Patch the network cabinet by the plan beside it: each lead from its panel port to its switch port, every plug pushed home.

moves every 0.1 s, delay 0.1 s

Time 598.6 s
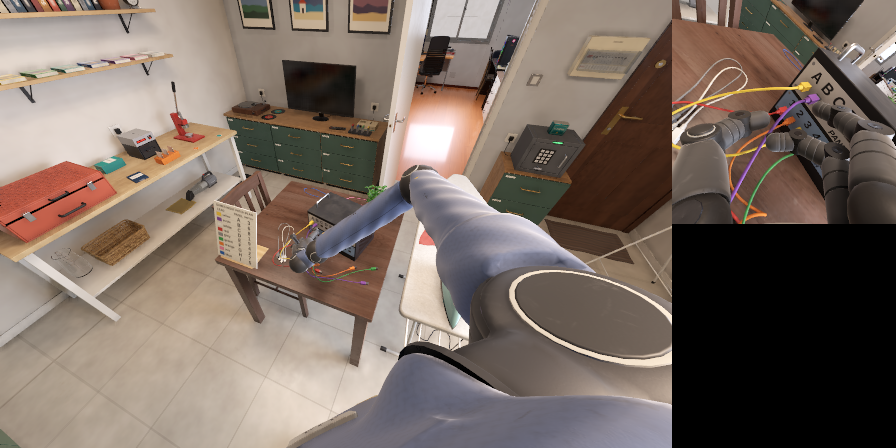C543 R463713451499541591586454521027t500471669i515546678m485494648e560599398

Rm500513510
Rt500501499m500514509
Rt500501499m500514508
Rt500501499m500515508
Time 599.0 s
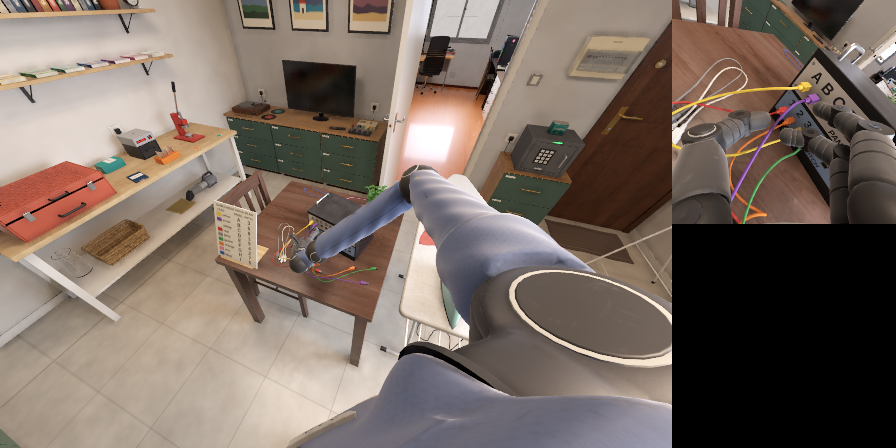C543 R462713451499541591586454521034t500472668i515547678m485510660e560599398

Rt500496500m500493502
Rt500517498m500513506
Rt500513502m500517506
Rt500506507m500517506
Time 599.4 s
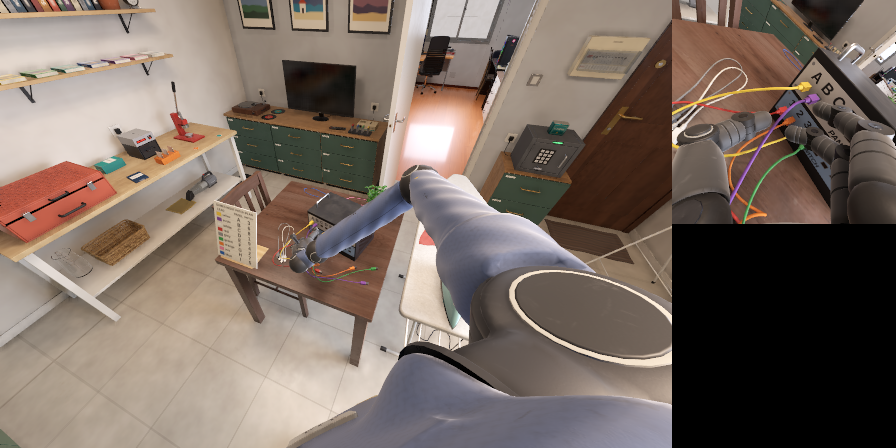C543 R462713451499541591586454521030t500482668i515547678m485521667e560599398

Rt500503507m500514505
Rt500499506m500509504
Rm500508504
Rm500507503
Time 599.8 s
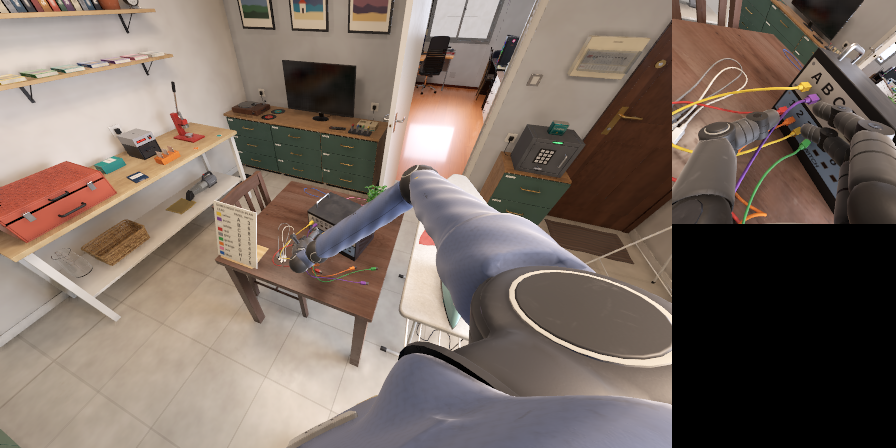C543 R462713451499541591586454521037t500482676i515547678m485536673e560599398

Rm500506503
Rm500506503
Rm500506503
Rm500505502
hold
R498498503e498501500
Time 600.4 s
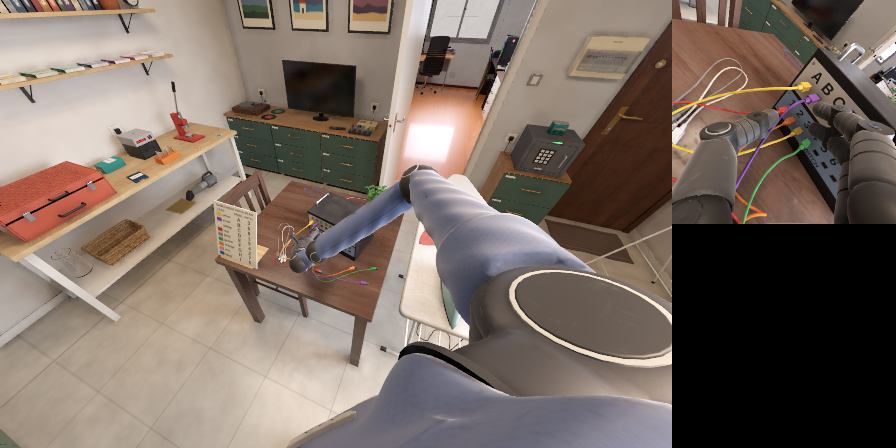C543 R462713451499541591586454521042t500482677i515547678m485546678e560599398

R493497512e493500501
R489497517e490503500
R489500513e489505499
R491504507e488505499
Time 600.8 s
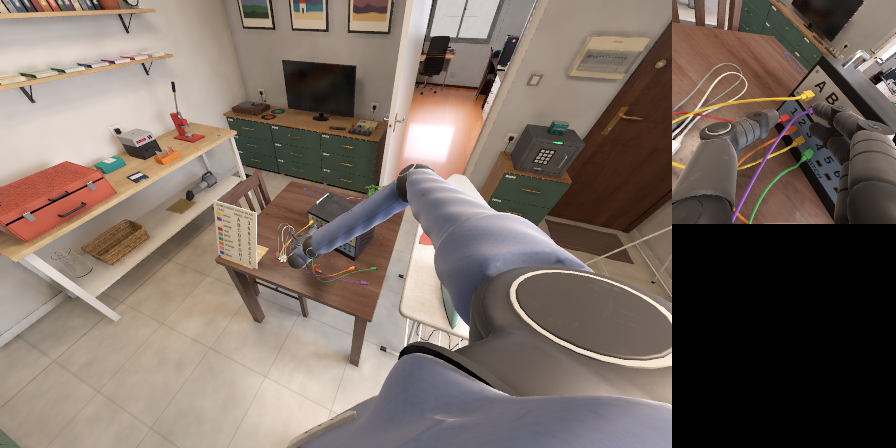C543 R459713457499541591586454521042t500482677i515547678m485546678e557599398

R492505504e487504500
R494504503e489504500
R497501503e493502500
R501499503e496499500
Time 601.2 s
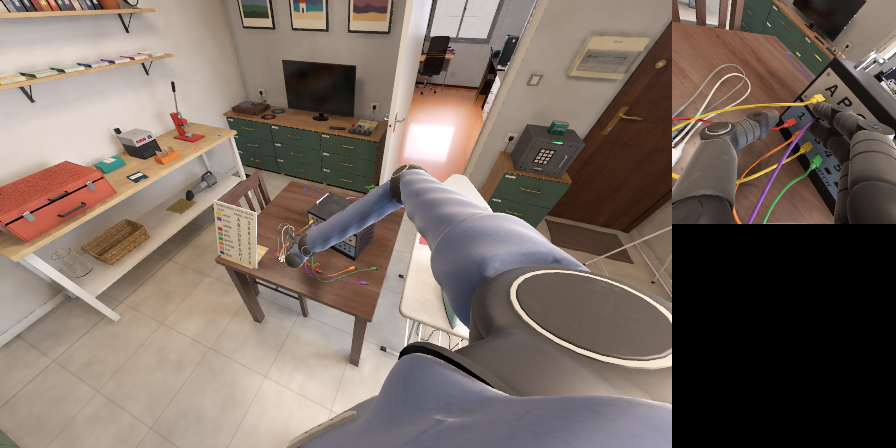C543 R457715459499541591586454521042t500482677i515547678m485546678e552599398

R503497503e497497501
R503497503e497497501
Re496498501
R502498500
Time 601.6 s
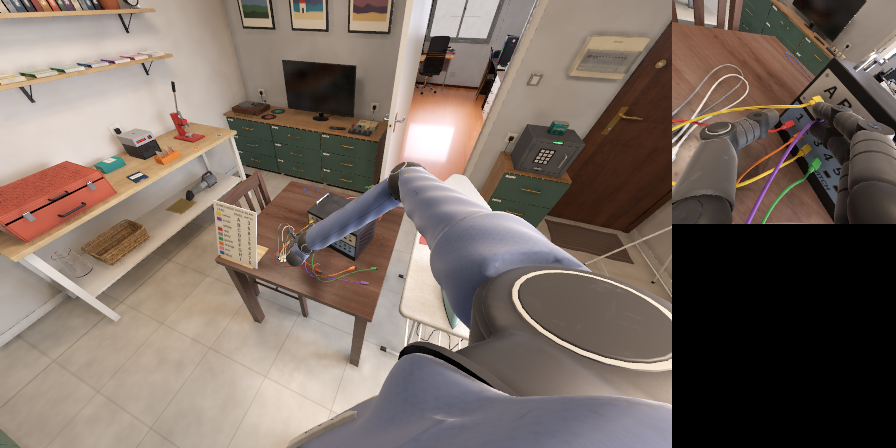C543 R458715460499541591586454521042t500482677i515547678m485546678e551597399

R502499500m500502500e496500500
R502498501m500503501e495497501
R502497500m500505501e494497501
Rm500507501e496497501
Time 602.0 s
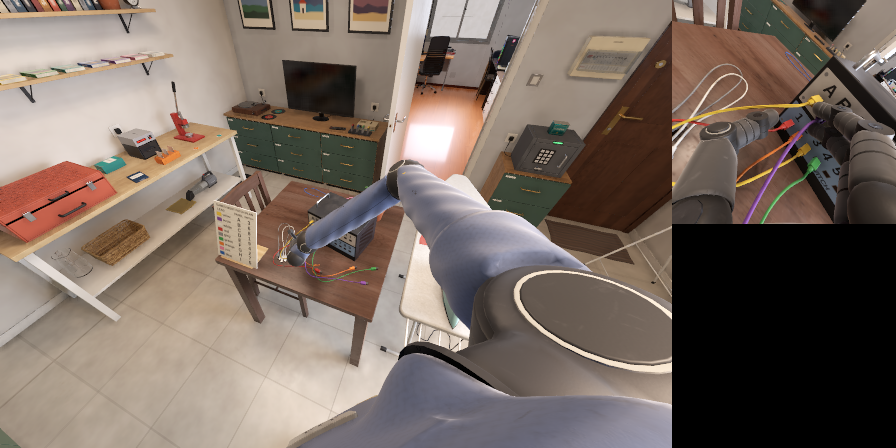C543 R458715460499541591586454521041t500482677i515547678m485544678e550595400

R502497500m500510501
R503496500m500512501e497496501
R503497501m500515501e497497501
R502497503m500517500e498497501
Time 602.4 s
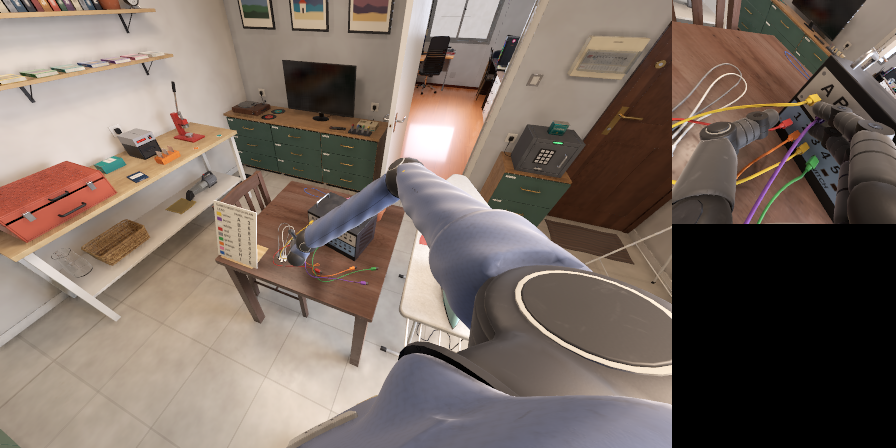C543 R459715460499541591587455521041t500482677i515547678m485544678e550594400

R503499504500500499500m500518500e498499500
R504499505m500519500
R504499506
R504498506
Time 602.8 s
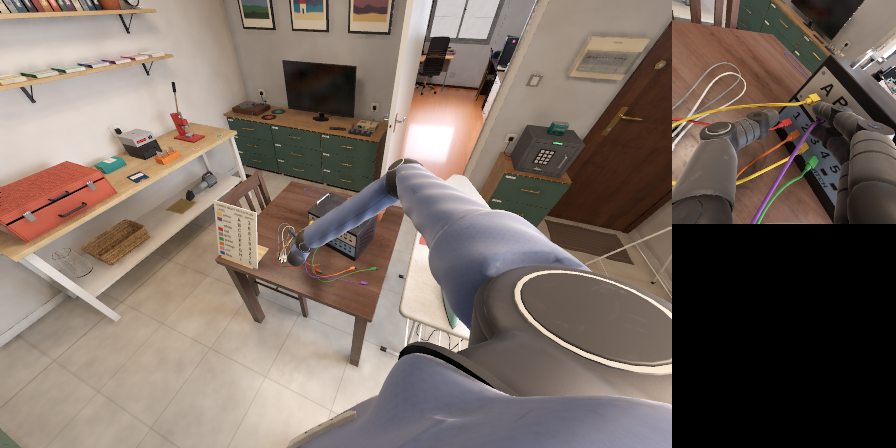C543 R460715461500541591586454520042t500482677i515547678m485545678e550595400

R505497506
Rm500519500
R505496506m500519500
R504496507i500502501m500519500
R503496507i500503501m500519500
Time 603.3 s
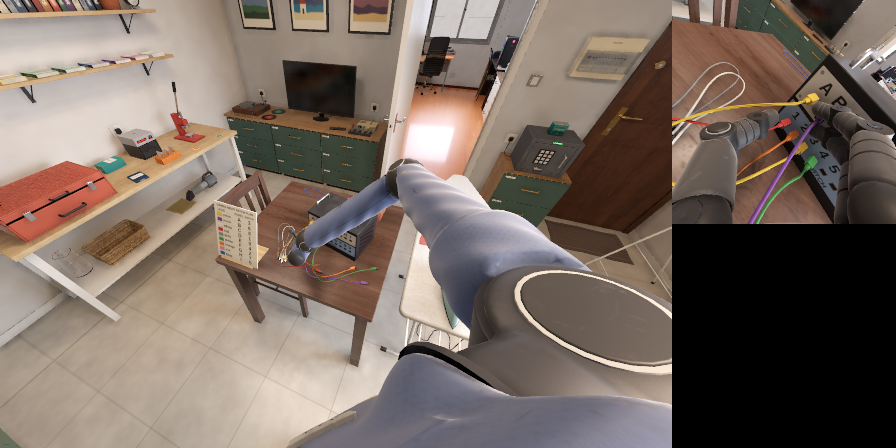C543 R460715461501541591586454520039t500482677i515545678m485543677e550595400

R502497507i500505501m500519500
R501499507i500506500
R502500505
R503500504
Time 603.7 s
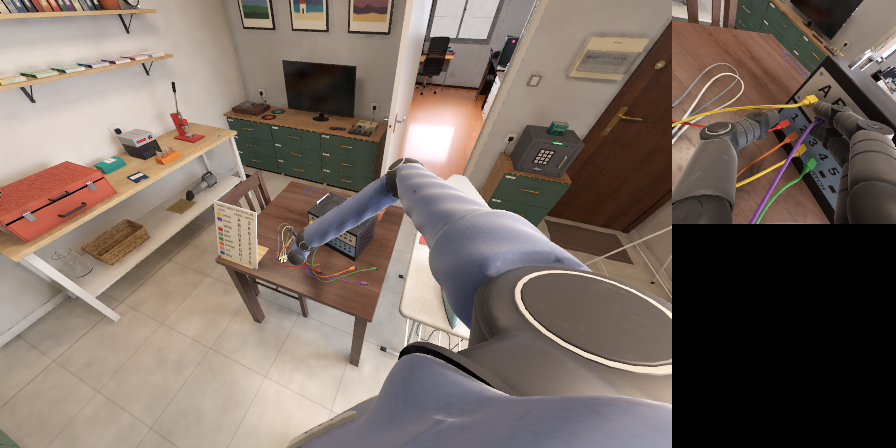C543 R460715462501541591586454520043t500482677i515549678m485545676e550595400

Ri500495499m500501503
R504499503i500491499m500498503
R504498503m500497503
Ri500498500m500502503
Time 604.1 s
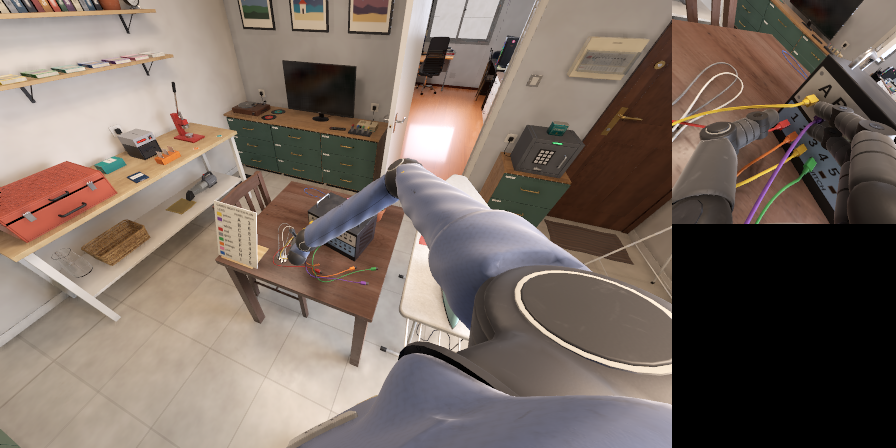C543 R461715462501541591586454520038t500482677i515545677m485540677e550595400

R500498501i500502501m500510502
R499498501i500505502m500518501
Ri500507502m500519501
Ri500507502m500519501
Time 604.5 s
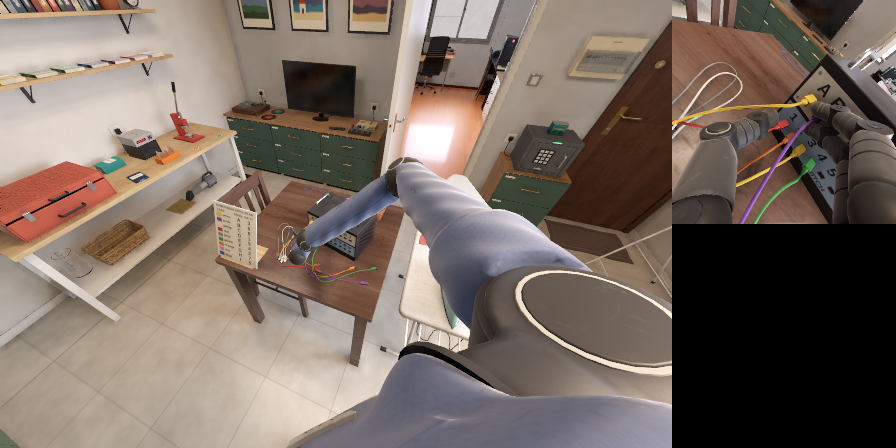C543 R460715462500541591586454520039t500482677i515546678m485540678e549594400

Ri500506501m500519500
R501498500
R497498494
R496495488
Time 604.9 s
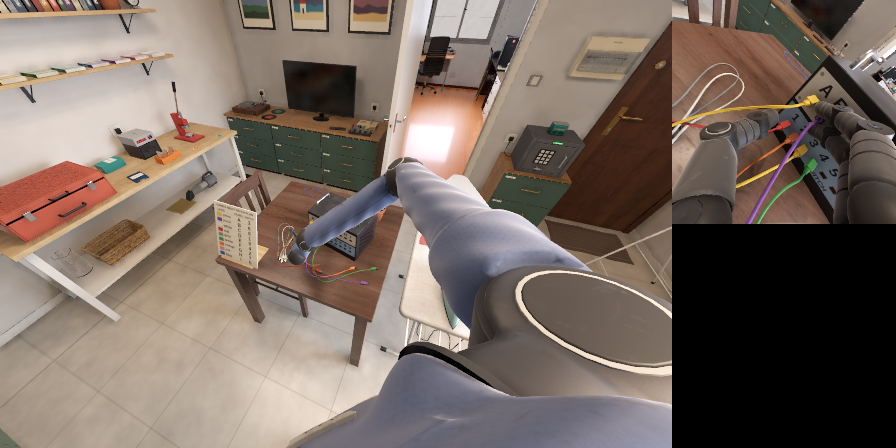C543 R460715462500541591586454521044t500482677i515551679m485545678e549595400

R502489483i500494498m500499499
R508487481i500493498m500490499
R510493479i500495499m500490500
R507500480m500496500
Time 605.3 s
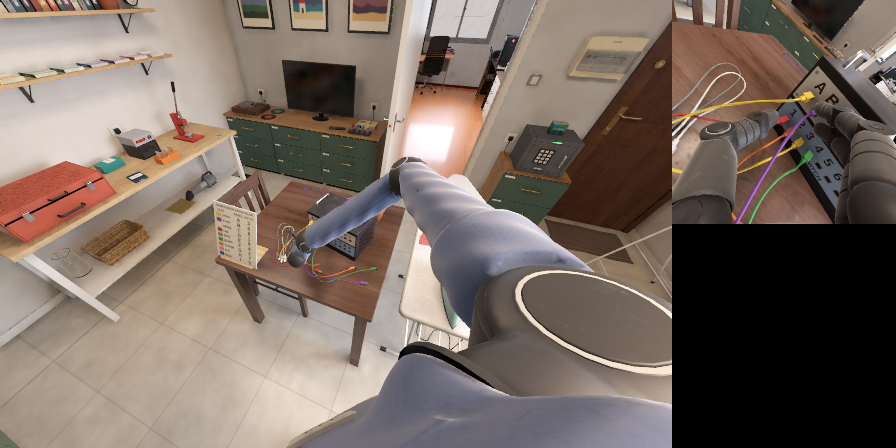C543 R461712455500541591586454521043t500482677i515547678m485548678e554594400

R503502487
R501500495
R500499498
hold
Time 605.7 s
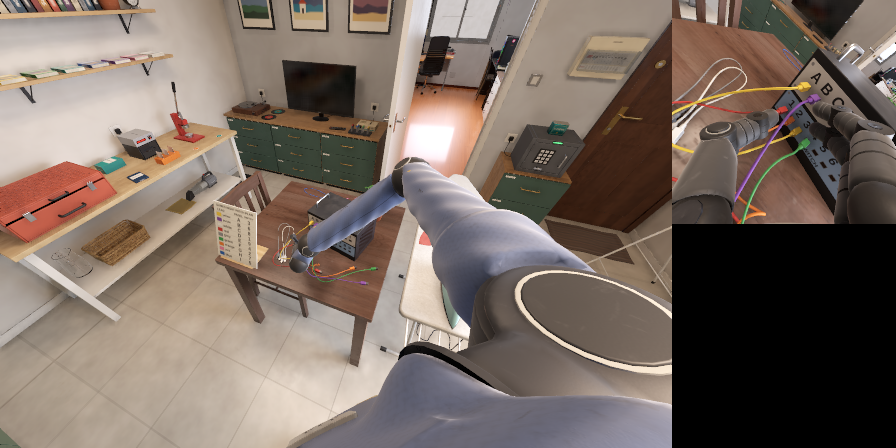C543 R463713451500541591586454521042t500482677i515547678m485547678e554594400

hold
Rt500492500
Rt500483501
Rt500483501
Rt500482500
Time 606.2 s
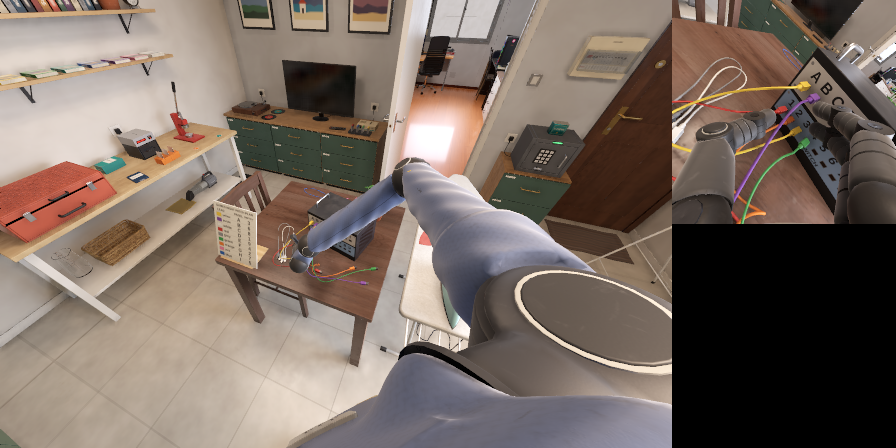C543 R463713451500541591586454521053t500471677i515547678m485546678e554594400

Rt500482499
Rt500484499
hold
hold
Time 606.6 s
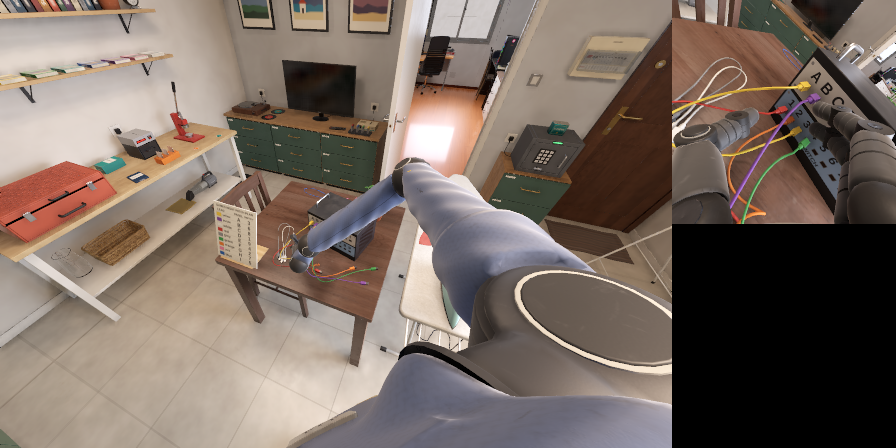C543 R463713451500541591586454521073t500450677i515547678m485546678e554594400

Rt500499500
hold
hold
R497488495
R494479491
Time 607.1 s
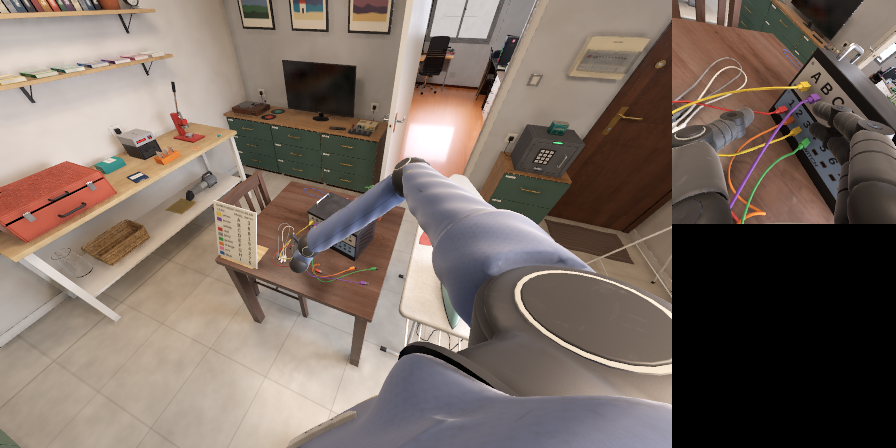C543 R463712450500541591586454521076t500448676i515547678m485546678e555594400

R493474489
R493475489
R492475489
R494477489
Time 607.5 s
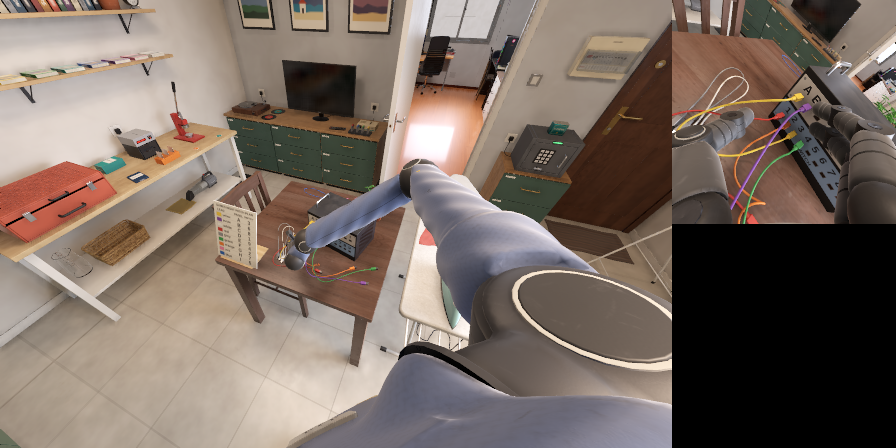C543 R459701446500542591586454521076t500448676i515547678m485546678e561596399

R496485493
hold
hold
hold
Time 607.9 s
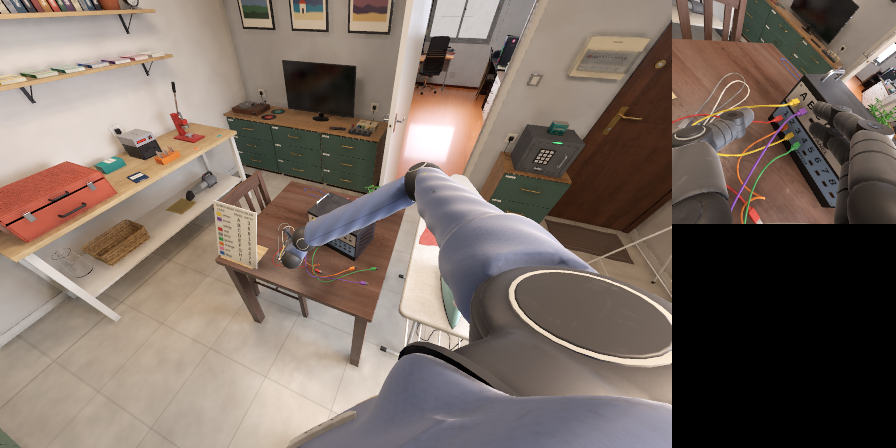C543 R458698445500542591586454521076t500448676i515547678m485546678e562597398

hold
Rt500485500
hold
Rt500487500
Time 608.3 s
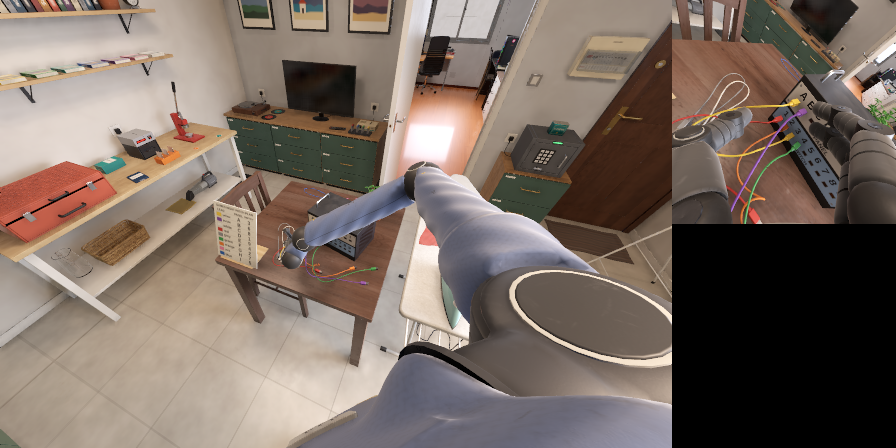C543 R459698445500541591586454521086t500438677i515547678m485546678e562597398

Rt500491500
Rt500492500
Rt500493500
Rt500493500
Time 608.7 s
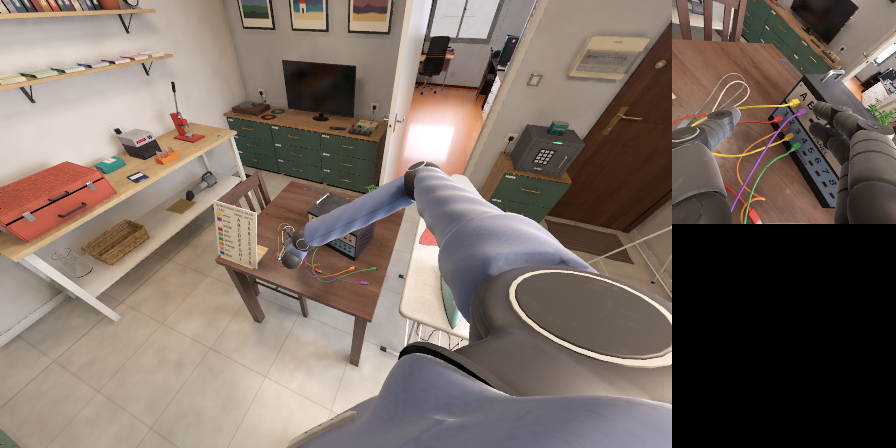C543 R459698445500541591586454521096t500427677i515547678m485546678e562597398

Rt500493500
Rt500493500
Rt500493500
hold
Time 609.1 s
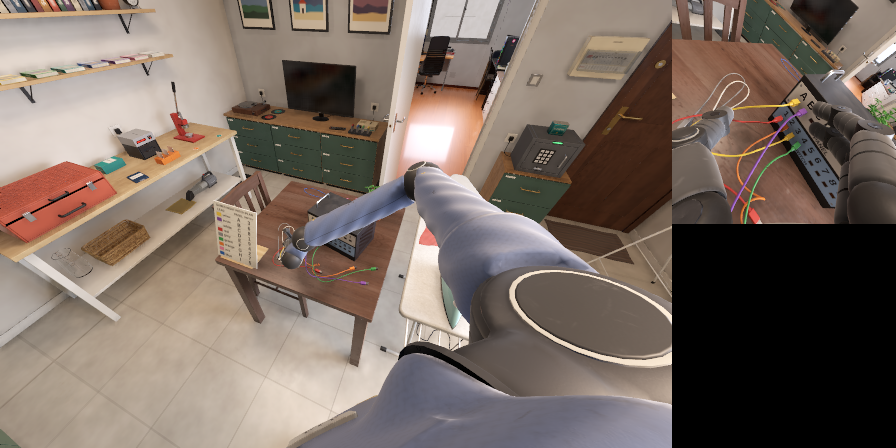C543 R459698445500541591586454521105t500419677i515547678m485546678e562597398

hold
R504479495
R510459492e528503495
R522449492e543502491
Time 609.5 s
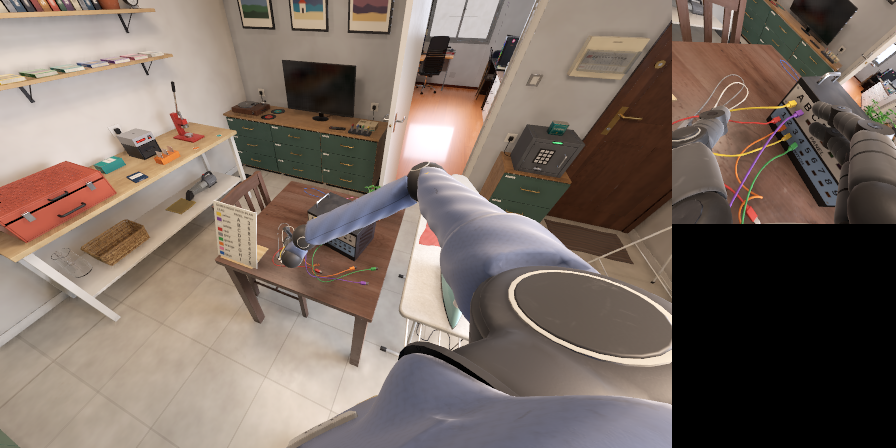C543 R461690443500542591586454521108t500416677i515547678m485546678e569598397

R532450494
R544458501
R549469508
R544477516
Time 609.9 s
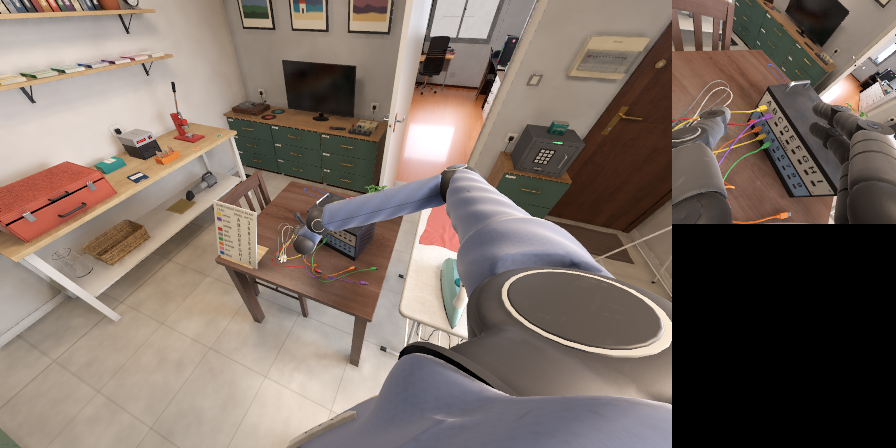C543 R477673444499542591586454522108t500416677i515547678m485546678e589592393

R536481520e524447504
R532482522e524450501
R531484522499501502500e525455498
R528484522498500505500e526459493
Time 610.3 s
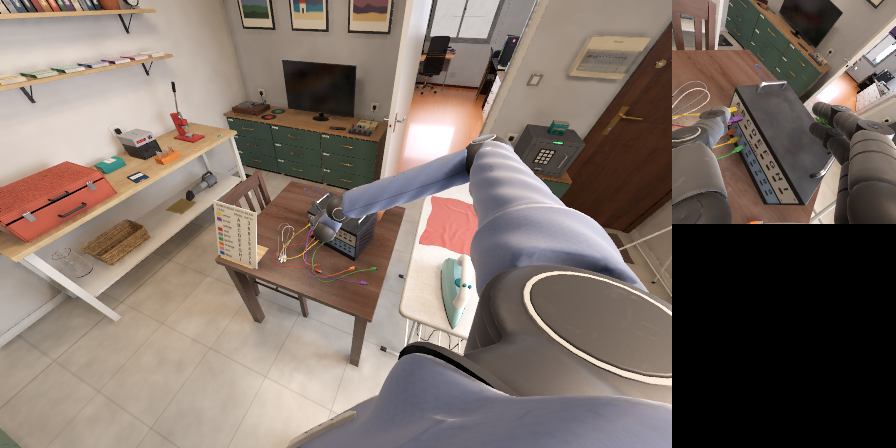C543 R492667453499542591587455521108t500416677i515547678m485546678e600571393

R525484522497500507500e527467490
R522485520494500515500e536476483
R519487518490501522500e543485477
R517489514488502526500e546493474
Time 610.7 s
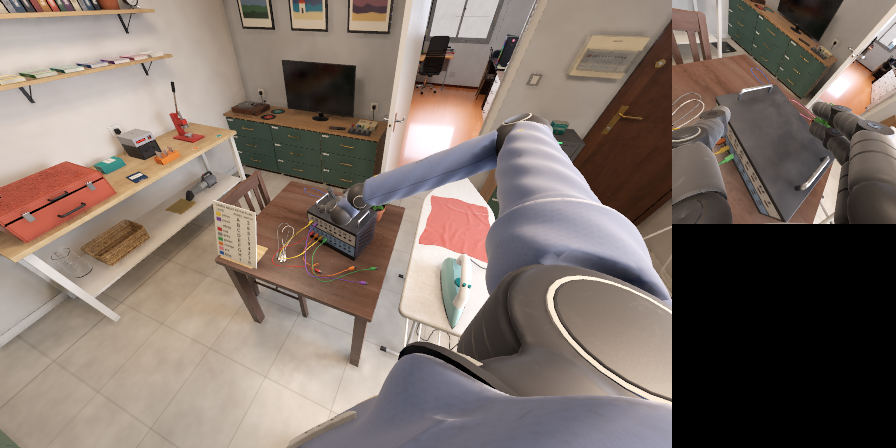C543 R501661463491549587594476523108t500416677i515547678m485546678e615560387

R514490511487502526500e539496474
R512491510485503526500e535498476
R511491510484504526500e529497478
R511492509483506525500
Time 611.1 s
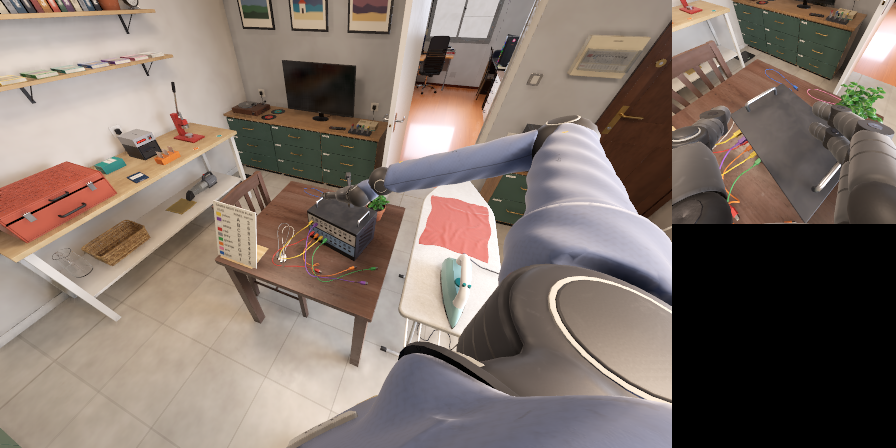C543 R505659468475559577597517518108t500416677i515547678m485546678e628559378

R510493508483507523500
R509494507482508522500
R509494508481509521500
R509493508481510521500
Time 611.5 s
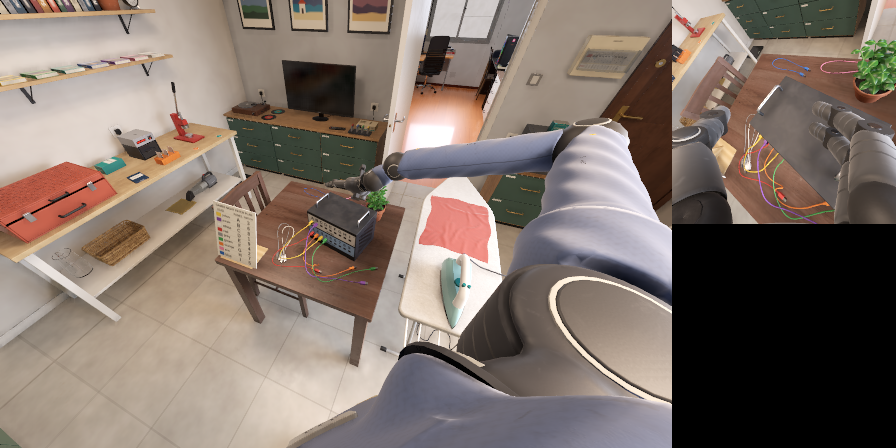C543 R509657471463567564587550498108t500416677i515547678m485546678e635558372

R509493507481511520500
R508494506480512518500
R507493507480513517500
R506493507480514516500e497497503
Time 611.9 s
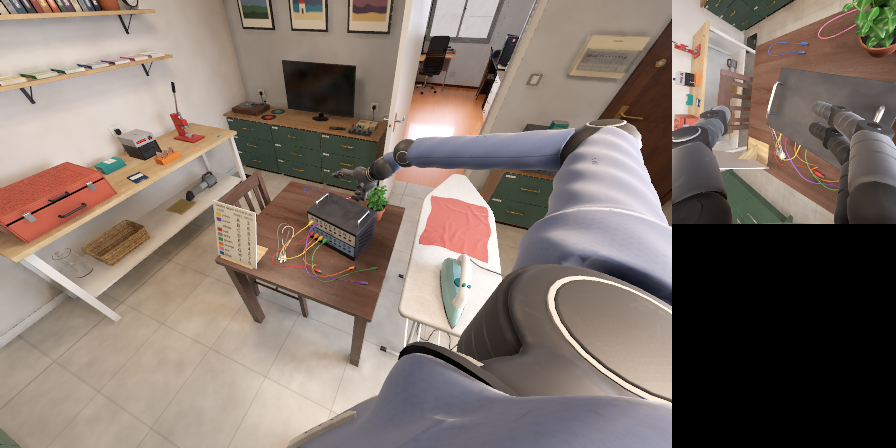C543 R512655475454572551567566467108t500416677i515547678m485546678e637558370

R507494507480515515500e496495504
R506494507480516514500e494499505
R506495507479517513500e494501505
R505495507480517512500e492500508
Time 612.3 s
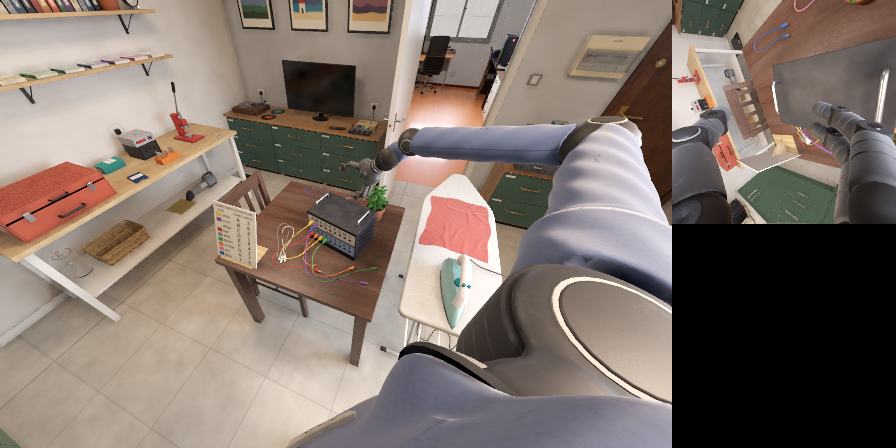C543 R515654478449576540541563434108t500416677i515547678m485546678e636557371

R504494508480517511500
R503494507480518510500
R504494507480519509500
R504494507480520508500
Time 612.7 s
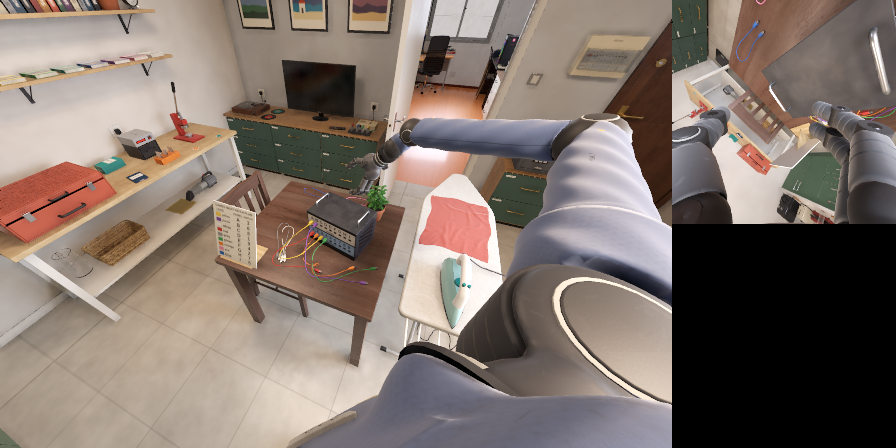C543 R517652481447579531511543410108t500416677i515547678m485546678e633556374

R503495507480520507500
R502495507480521507500
R503495508480521506500
R503494508481522505500
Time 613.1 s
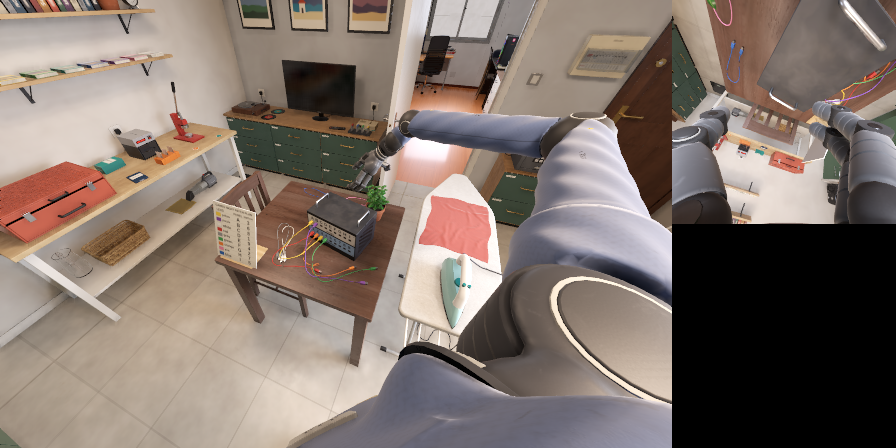C543 R519651485447581524479514403108t500416677i515547678m485546678e628556377

R502495507481522504500
R502495507482522503500
R501495507482522502500
R500494508482523502500e479498515
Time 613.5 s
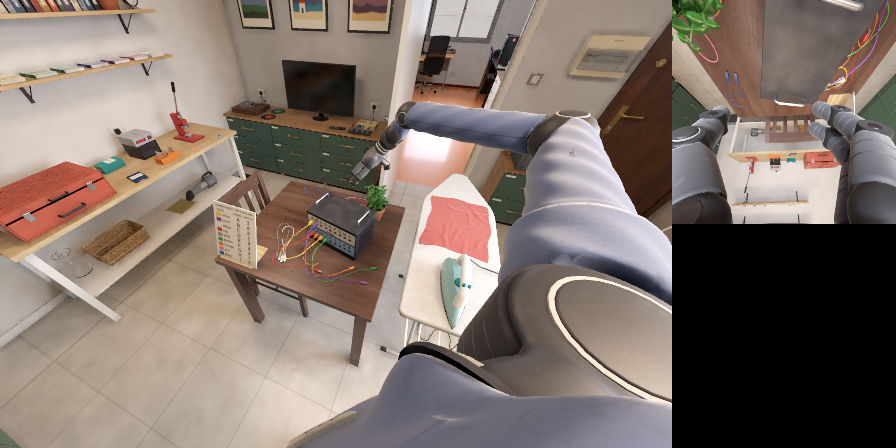C543 R519649489449584518449487415108t500416677i515547678m485546678e622557382

R501495508483524501500
R501494508484524500500
R501493508484524500500
R500495507484525499500
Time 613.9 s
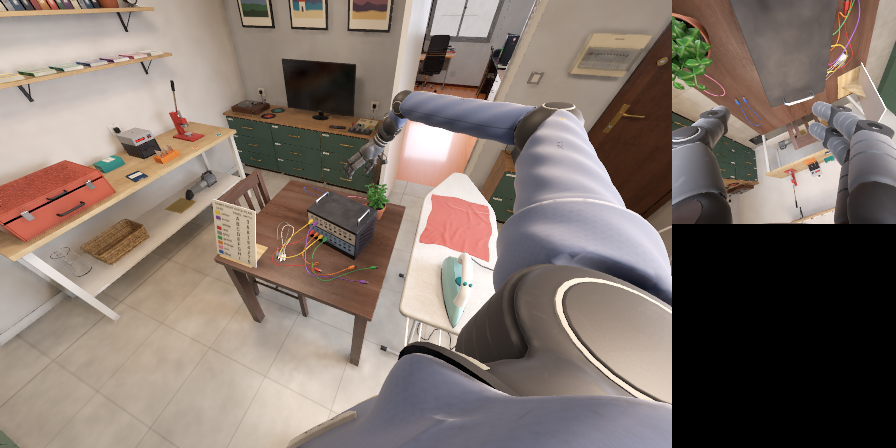C544 R520646493453587514423468444108t500416677i515547678m485546678e616554386

R500495508484525498500
R498495508485525497500
R498496509486525496500e468494516
R498495510487526496500e466493517
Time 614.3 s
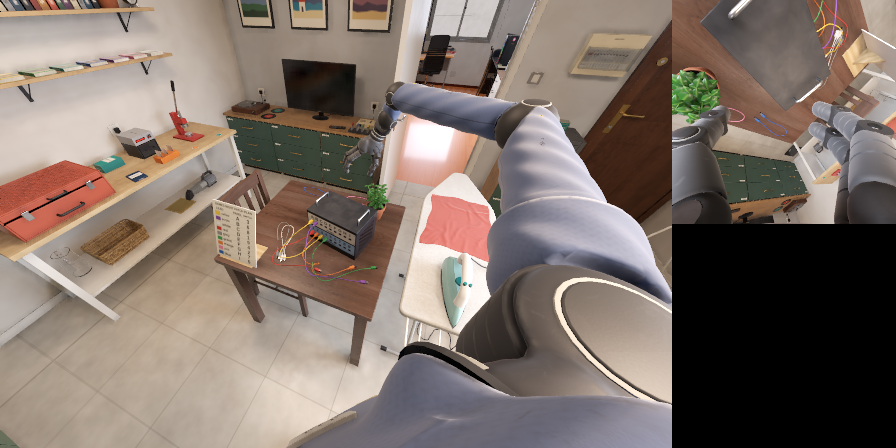C543 R520644497461591509409462485108t500416677i515547678m485546678e605552391

R497493511489525495500e462495517
R494494512491521495500
R491498513493516496500
R493497510496510497500
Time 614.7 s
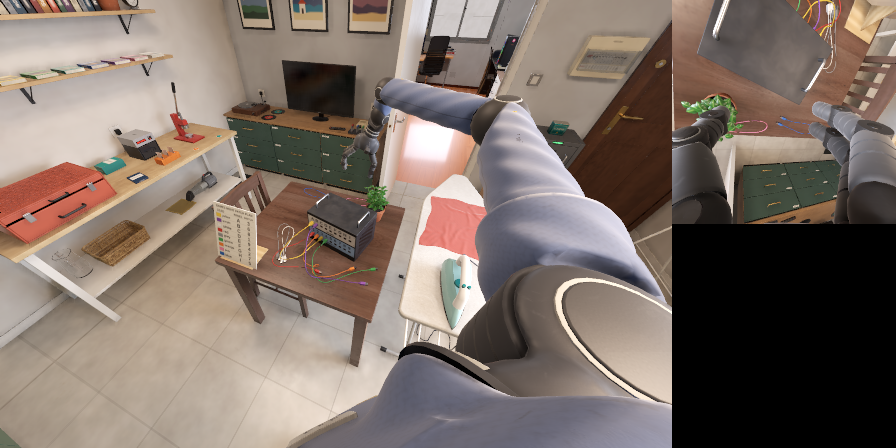C543 R519646503469595507407468519108t500416677i515547678m485546678e592553397

hold
R500497499
hold
hold
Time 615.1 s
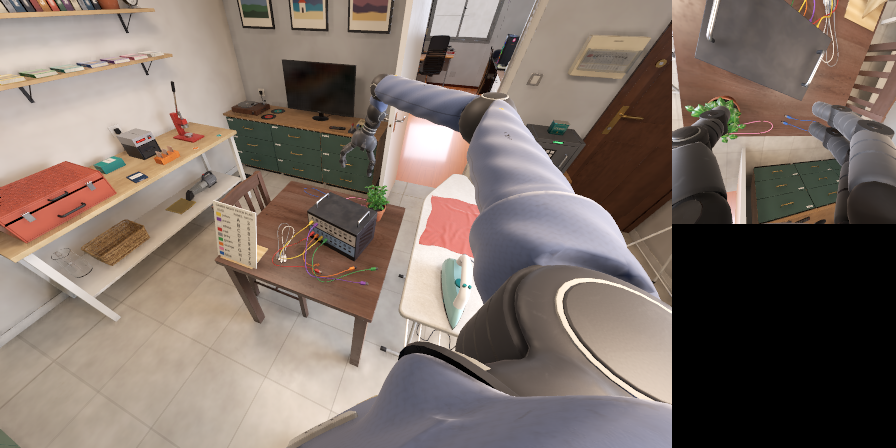C544 R518646505470595507408469523108t500416677i515547678m485546678e589553398

hold
hold
hold
hold
